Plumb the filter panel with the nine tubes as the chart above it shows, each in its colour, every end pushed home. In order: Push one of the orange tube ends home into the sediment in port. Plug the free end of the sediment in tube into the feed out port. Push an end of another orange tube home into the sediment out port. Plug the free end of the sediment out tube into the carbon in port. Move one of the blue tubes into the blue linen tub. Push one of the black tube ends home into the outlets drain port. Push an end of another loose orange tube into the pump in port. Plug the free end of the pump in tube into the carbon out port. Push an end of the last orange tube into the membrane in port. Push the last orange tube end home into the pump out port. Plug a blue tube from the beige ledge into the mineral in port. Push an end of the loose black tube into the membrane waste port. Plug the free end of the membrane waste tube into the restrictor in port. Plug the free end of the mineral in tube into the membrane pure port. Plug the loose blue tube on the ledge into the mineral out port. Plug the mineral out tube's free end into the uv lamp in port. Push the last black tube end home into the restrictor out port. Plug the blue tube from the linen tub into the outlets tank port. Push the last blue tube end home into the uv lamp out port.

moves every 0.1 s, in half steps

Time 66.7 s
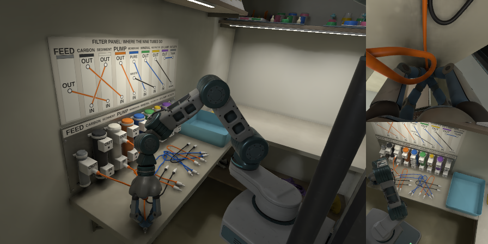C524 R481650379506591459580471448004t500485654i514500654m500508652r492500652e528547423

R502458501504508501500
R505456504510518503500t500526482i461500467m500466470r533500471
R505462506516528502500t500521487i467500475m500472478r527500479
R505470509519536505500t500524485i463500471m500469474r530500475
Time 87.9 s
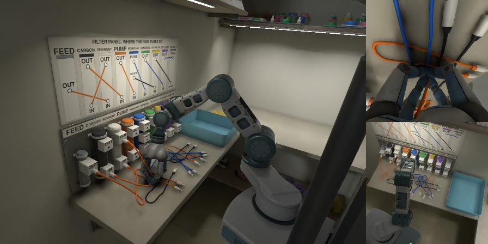C524 R479651434493592462559473424006t500485655i513500655m500510653r491500653e540550450

hold
hold
hold
hold
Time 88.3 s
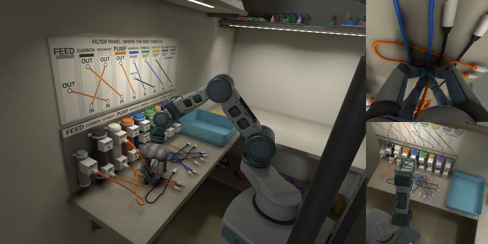C524 R479651434493592462559473424006t500485655i513500655m500510653r491500653e540550450

hold
hold
hold
hold
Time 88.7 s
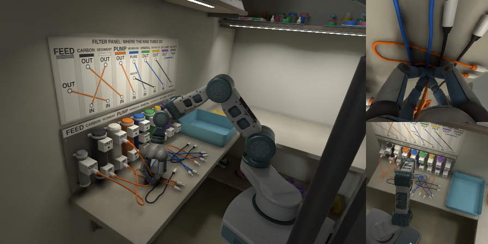C524 R479651434493592462559473424006t500485655i513500655m500510653r491500653e540550450

hold
hold
hold
hold
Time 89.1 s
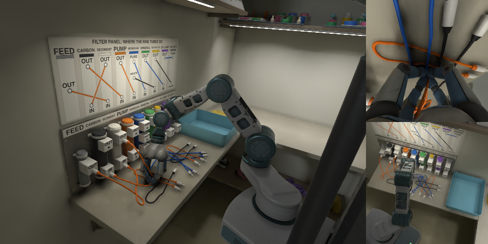C524 R479651434493592462559473424006t500485655i513500655m500510653r491500653e540550450

hold
hold
hold
hold
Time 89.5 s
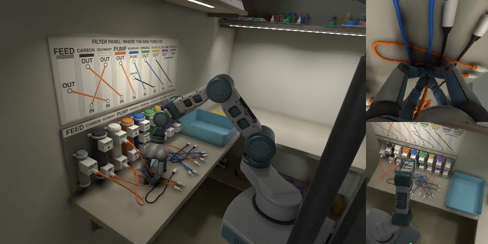C524 R479651434493592462559473424006t500485655i513500655m500510653r491500653e540550450

hold
hold
R500500500500500500500
hold
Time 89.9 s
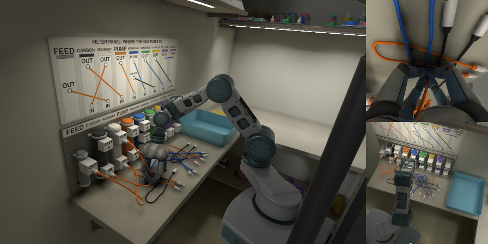C524 R479651435493592462559473424006t500485655i513500655m500510653r491500653e540550450

hold
hold
Rt500530478i457500459m500461463r539500463
Rt500520487i468500475m500472478r527500478
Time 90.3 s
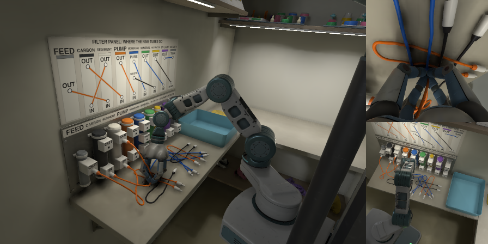C524 R479651435493592462559473424006t500485655i513500655m500510653r491500653e540550449

Rt500501498i495500495m500498497r501500497
Rt500488503i514500502m500517504r482500504
Rt500486503i517500503m500520504r479500505
Rt500485504i518500504m500519504r478500505
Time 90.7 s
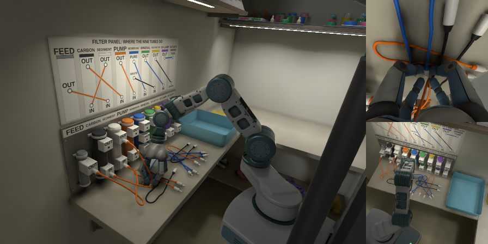C524 R479651434493592462559474424031t500475657i523500656m500525657r475500657e540550449

Rt500492501i515500502m500511502r490500502
Rt500493501i512500502r498500500
Rr502500500
Rt500499500i502500500m500496498r506500498
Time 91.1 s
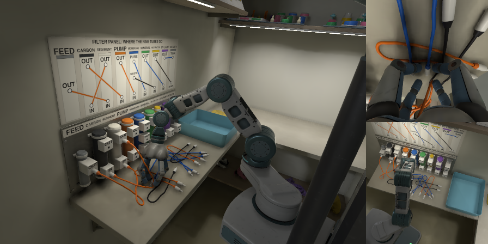C524 R479651434493592463559474424043t500470657i530500656m500533658r470500658e540550449

Rt500512496i483500494m500479492r520500492
Rt500522489i468500483m500464481r533500481
Rt500527485i461500475m500460474r538500474
Rt500517491i475500485m500477486r521500486
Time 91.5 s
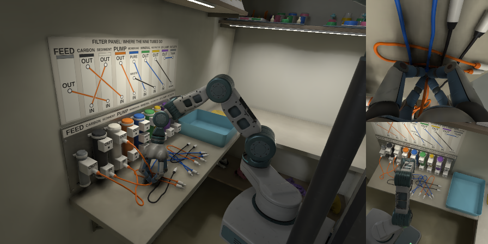C524 R479652435493592462559473423011t500482652i514500650m500513650r489500649e540550449

Rt500510497i486500493m500488494r511500495
R500502500t500504500i494500498m500495499r503500500
Rt500499502i501500501m500503502r496500503
R501500498t500495503i509500504m500510505r489500505
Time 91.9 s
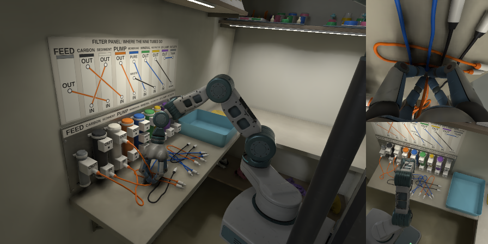C524 R479652435493592462559473424015t500480654i516500652m500514652r487500652e540551450

R501496498t500495503i510500505m500512505r488500506
R500498500500500497500
R500498500m500505502
R500500500500500500500t500495501i507500502m500506502r493500502
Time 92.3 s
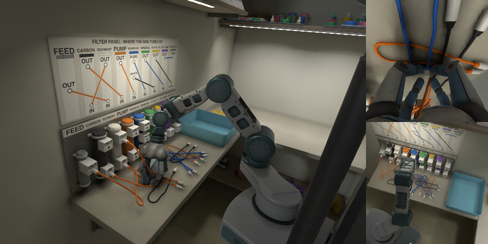C524 R479651434494592462558473424029t500476657i523500656m500525656r477500657e540550449

Ri508500502r494500501
R500500500i508500501
Rt500497500i507500501m500503500
Rt500497500m500502500
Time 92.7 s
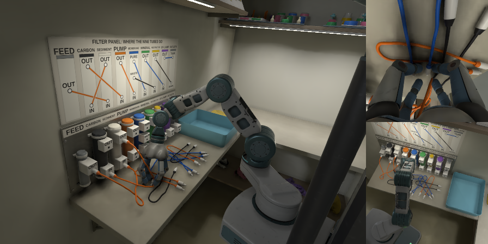C524 R479651434493592462559473424038t500472657i529500657m500529657r471500658e540550449

hold
Rt500498501
Rt500498501
Ri504500502
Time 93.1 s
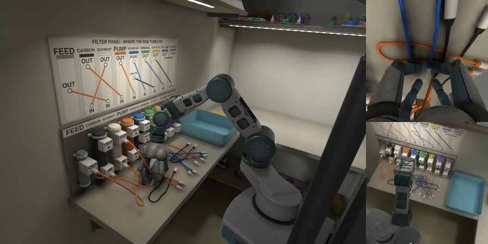C524 R479651434493592462559473424040t500471657i529500657m500530657r471500658e540550449

hold
Rm500499500
R502498501
R502494504
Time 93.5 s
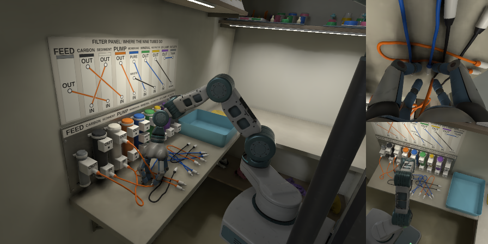C524 R480650434493592463559473423040t500470658i530500658m500529657r471500658e540550449

R506484512t500501500
R510476523t500502500i500500501m500499500r502500500
R515474537t500506498i491500497m500493498r508500497
R517478546t500518492i471500486m500474488r527500487
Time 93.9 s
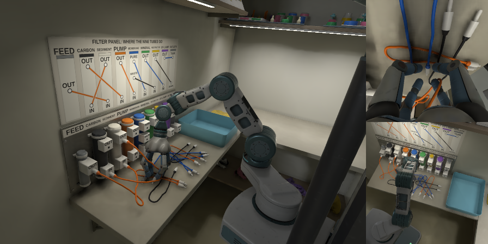C524 R482646440493592463559473423033t500474657i527500657m500526657r475500656e543549451

R517482543t500509497i485500494m500488495r513500495
R513488533t500516492i475500486m500476487r523500487
R506494518t500491505i513500507m500513507r486500507
Rm500517508
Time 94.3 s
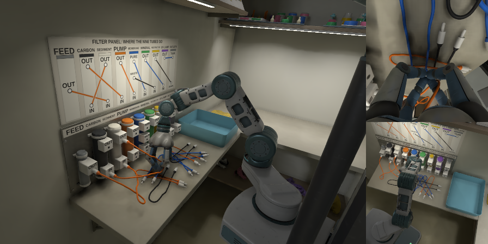C524 R484643446493592462559473423014t500482654i514500653m500515653r486500652e546548454

Ri515500507m500519508
Rm500514505
hold
hold
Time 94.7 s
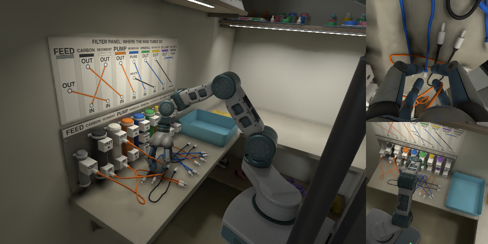C524 R484644446493592462558473423038t500475658i525500657m500532660r475500657e546548454

Rm500501500
Rm500498499
R505496496m500497499
R513492493m500496498
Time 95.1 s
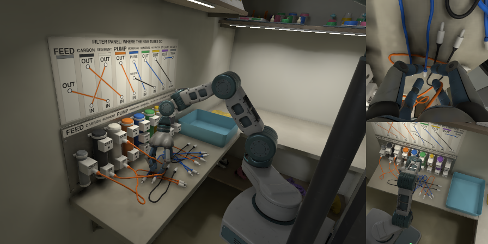C524 R485643446494592462558473423037t500475658i525500657m500531659r475500657e546548454

R524486486m500495498
R532480482
R537478478m500496499
R539480479
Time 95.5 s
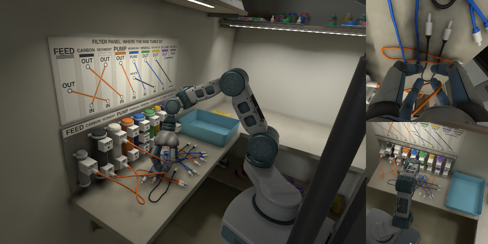C524 R490639441492592463558474423029t500475658i525500657m500523656r475500657e553544451

R534486486
R529492492
R524498498m500508503
Rm500510504
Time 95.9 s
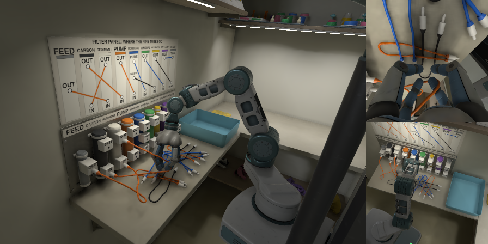C524 R492637439492592463557474422023t500475658i525500657m500517654r473500658e556542449

R520502503m500512505
Rm500514505
Rm500515505
R516502505t500499500i501500500m500517505
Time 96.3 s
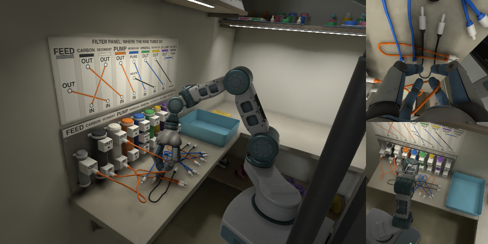C524 R492637439492592462557473422025t500475658i525500657m500519655r474500658e556542449

R511500506m500519505
R498494509m500519505
R483490509m500519504
R473482509r499500500
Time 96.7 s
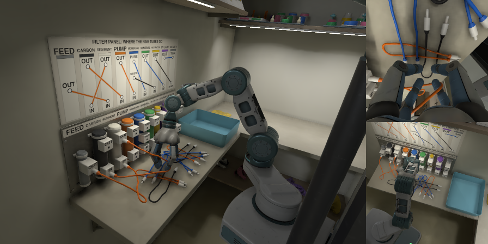C524 R489635441493592462557473423041t500474658i526500657m500534659r475500657e554542450

R465474506m500510502
R468462503t500495500i505500500m500507500r494500500
R476452499m500496498
R484442498m500492497
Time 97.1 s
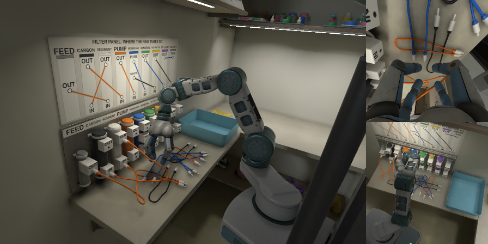C524 R484626441493592463558473423050t500470658i530500657m500539659r470500657e550543450

R487438497m500491498
R490438497
R491442498
R493450499
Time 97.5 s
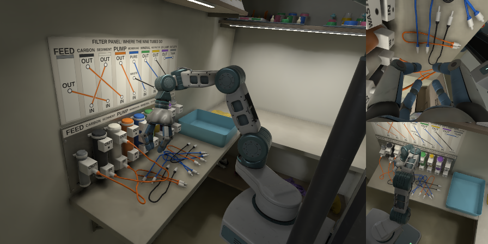C524 R481613441493593463558474423044t500469658i531500657m500532658r469500658e548541449

R496466499
R497482500
hold
R500500500
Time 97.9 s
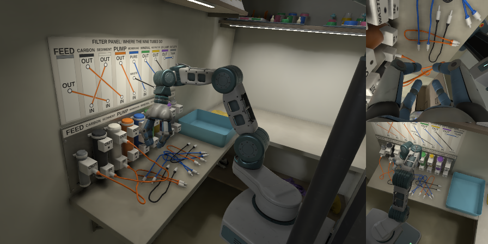C524 R481610441493592463558473423044t500469658i531500657m500532658r469500658e545541449

hold
hold
R506510505504500498500t500506500i495500500m500495500r505500500
R513522510508500499500
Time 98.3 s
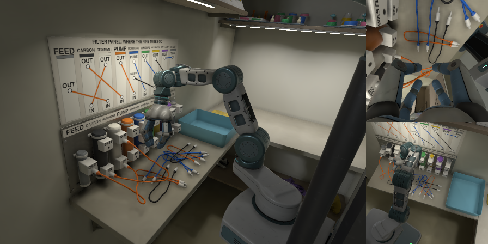C524 R481611441494593464558474423039t500472658i529500657m500530658r471500658e546541449

R524538518514502498500t500506500i495500500m500495500r505500500
R530554526520504498500t500505500i495500500m500495500r505500500
R529566525520502498500i495500500m500495500r505500500
R521574519514502498500t500505498i493500497m500492497r507500497
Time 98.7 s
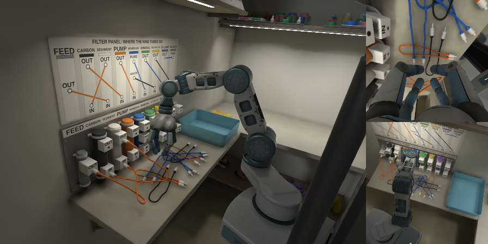C524 R487624446496597475557482420027t500478658i523500657m500524658r477500657e554540447

R509576507508502499500t500515493i479500489m500478489r522500489
R500572497506500499500t500500501i500500501m500499500r501500500
R489554479t500496502
R480536464t500496503i506500505m500506505r494500505
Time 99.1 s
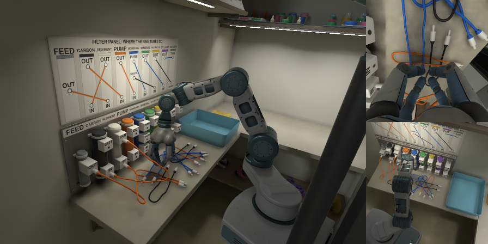C524 R486637444496597478557484419019t500480657i519500657m500519656r482500656e552542446

R473518454t500507497i492500497m500492497r507500497
R470508451t500502500i499500500m500499501r501500501
R477504462t500510495i484500492m500485492r515500492
R485502473t500498501i502500501m500502501r498500501
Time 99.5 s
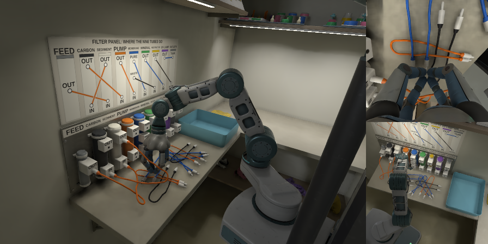C524 R481639436496598478556484419005t500487655i511500654m500512654r489500654e547543443

R493500487t500496502i505500503m500505503r495500503
Rr493500504
Ri504500502m500504502
hold
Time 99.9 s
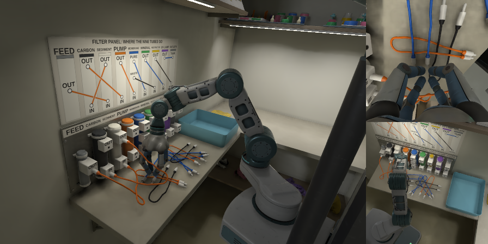C524 R480639434496598478557484419017t500482657i518500657m500518657r482500657e546543442

hold
R502510504493502502500t500498500i503500500m500503500r497500500
R501518508486504505500
R505530514478506506500t500498500
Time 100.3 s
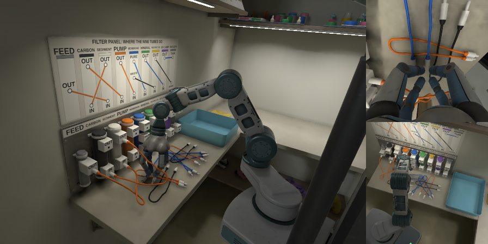C524 R480642435494596472555480419021t500480657i520500657m500520657r480500657e546544444

R505536514472506506500
R504538511478506506500
R502534507486504505500
R502524501493502502500
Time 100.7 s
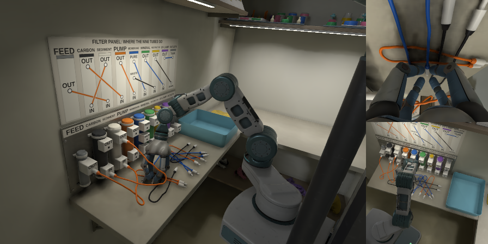C524 R481649437489591459554471421022t500479657i521500657m500521657r479500657e544549451

R502514501
R500506503
hold
hold
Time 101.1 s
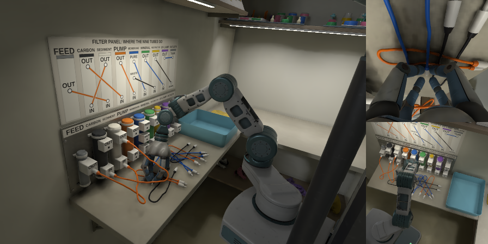C524 R481650437489590459553470421022t500479657i521500657m500521657r479500657e543550452

Rt500505500i495500500m500495500r505500500
hold
Rt500501500i499500500m500499500r501500500
Rt500515492i477500487m500478488r522500488
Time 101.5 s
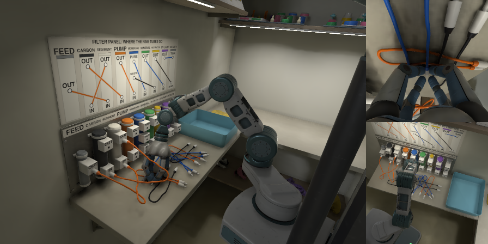C524 R481650437489590459553470421016t500482658i519500658m500517657r483500657e543550452

Rt500528482i459500471m500462472r538500472
Rt500536473i450500454m500454456r546500456
Rt500532476i454500459m500461463r539500463
Rt500528481i460500467m500467472r533500472
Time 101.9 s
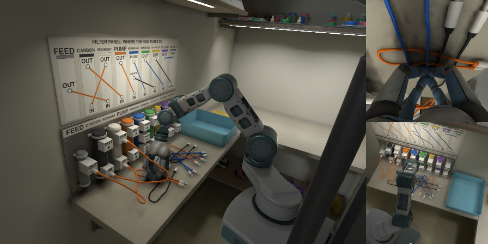C524 R481650437489591459553470421004t500485656i515500656m500508653r492500653e543550452

Rt500523486i466500475m500473480r527500480
Rt500518490i473500483m500480487r520500487
Rt500516491i475500485m500482489r518500489
Rm500482488r518500488
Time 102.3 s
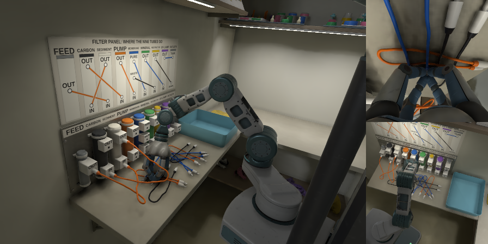C524 R481650437489591459553470421005t500485656i515500656m500509654r491500654e543550452

Rt500515492i478500486m500484489r516500489
Rt500507496i488500493m500494496r505500496
Rt500498500i501500499m500507502r493500502
Rt500495501i506500501m500511503r489500503
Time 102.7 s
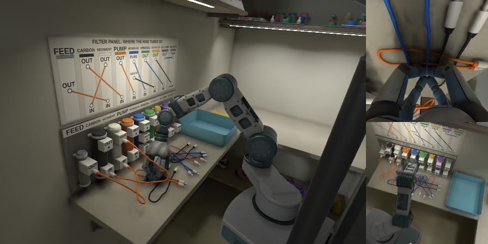C524 R481650437489591459553470421009t500484656i515500656m500512655r488500655e543550452

Rt500494501i507500501m500510503r490500503
Rt500494502i507500502
R500504500
R500506500t500499501i503500502
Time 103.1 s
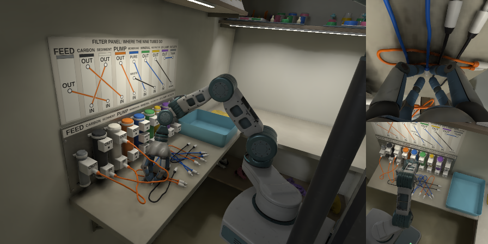C524 R481651437489590459553470421024t500478658i522500657m500520657r480500657e543550452

R500506500t500501500i500500501
R500506500
Rt500504499m500496500r504500500
Rt500501500
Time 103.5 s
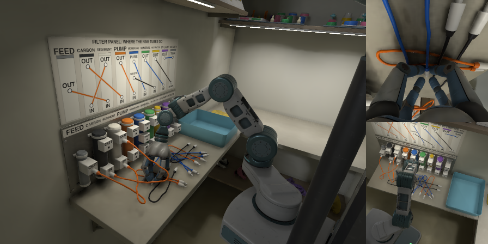C524 R481651437489591459553470421020t500480658i521500658m500519657r481500657e543551452

Ri499500500m500496500r504500500
Rt500515493i478500489m500481490r519500490
Rt500528482i459500471m500463472r537500472
Rt500537472i449500453m500455456r545500456
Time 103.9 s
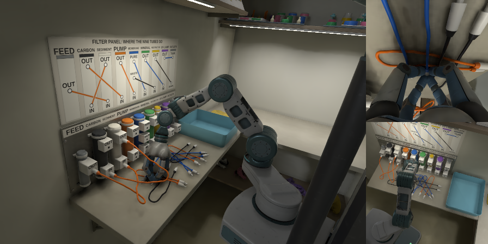C524 R481651437489591459553470421006t500483656i517500657m500509653r492500653e543551452

Rt500535474i451500455m500461462r539500462
Rt500529480i458500463m500465468r535500468
Rt500532477i455500458m500462463r538500463
hold
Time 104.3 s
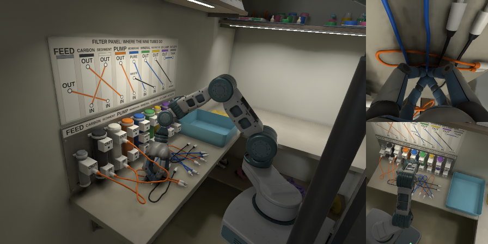C524 R481651437489591459553470421004t500485655i514500655m500508652r492500652e543551452

hold
hold
R500496500
R500488500
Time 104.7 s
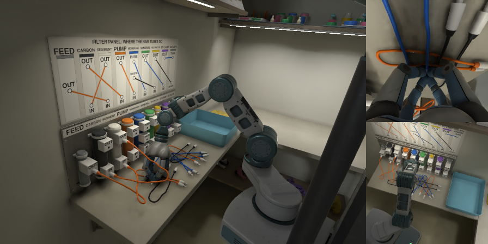C524 R481651437489591459553470421004t500485655i514500655m500508652r492500652e543551452

R503470502502502501500t500530478i457500461m500464466r536500466
R507450508504504501500t500526483i462500469m500469474r531500474
R516434522509510502500t500521487i468500477m500475481r525500481
R523426536514516505500t500516492i475500484m500482488r518500488
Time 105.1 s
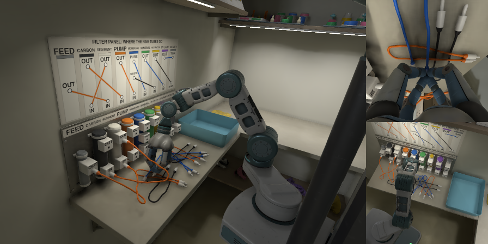C524 R483640440486592464549475417004t500485655i514500655m500508653r492500653e549545450

R531424545519520508500t500514493i478500487m500484490r516500490
R535424550523524510500t500518490i472500481m500479485r521500485
R535426553521526512500t500522486i467500476m500474480r526500480
R535428555520526513500t500525484i463500471m500470475r530500475
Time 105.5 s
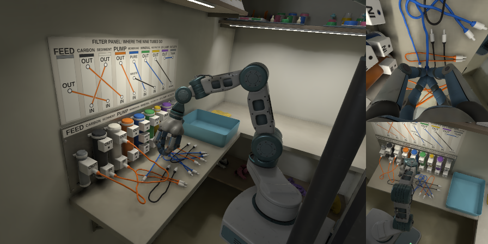C524 R490624452473595482535492407004t500485655i514500656m500509653r491500653e568536445

R535428555520526513500t500528480i459500465m500466470r534500470
R534426554520524513500t500531477i456500460m500463465r537500465
R535426553521524516500t500532475i455500456m500461462r538500462
R535426553519524518500
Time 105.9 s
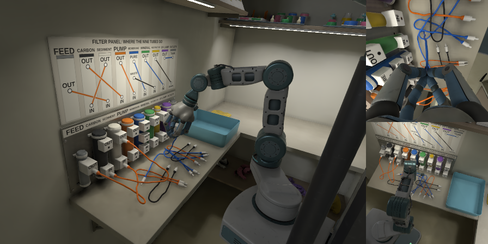C524 R497608464461592502517509402004t500485655i514500655m500508653r492500652e586532439

R535422553518524519500i455500457
R534416551515520519500
R533406546515516519500
R532396543516512522500e563502481
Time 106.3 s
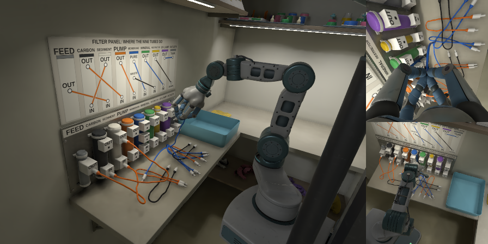C524 R504589475449584518501522402004t500485655i514500655m500508653r492500652e601531433

R531390542514510524500
R532388543514510524500
R531388542514510524500
R529388541513508525500
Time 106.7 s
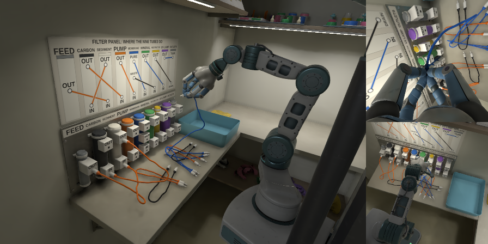C524 R511565484436571530489531406004t500485655i514500655m500508653r492500652e612532428

R531390542512508524500
R529400538511506521500
R519426528509504517500
R514452518506504512500
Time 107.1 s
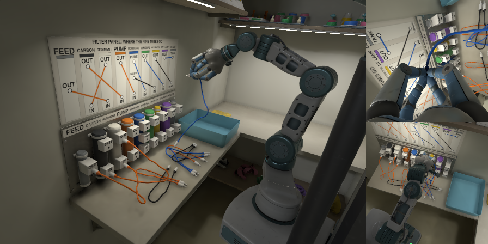C524 R516545491428559538481535409004t500485655i514500655m500508653r492500652e615532425

R507476511
R500494503502500501500
R499500502t500528480i459500464m500466469r534500470
R500500500t500524485i465500473m500472477r528500478
